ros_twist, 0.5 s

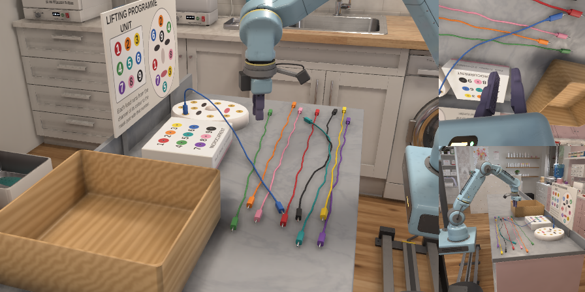R 533 223 175, -1 0 -100, -42 91 0, 20. Base. Camera 341 1142 554, 26 -86 -44, -96 -29 0

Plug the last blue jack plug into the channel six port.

twist: {linear: {x: -0.103, y: 0.106, z: -0.058}, angular: {x: 0.30, y: -0.32, z: 1.18}}
gripper: {position: 0.020}
cmd_vel: {linear: {x: 0.000, y: 0.000}, angular: {z: 0.000}}
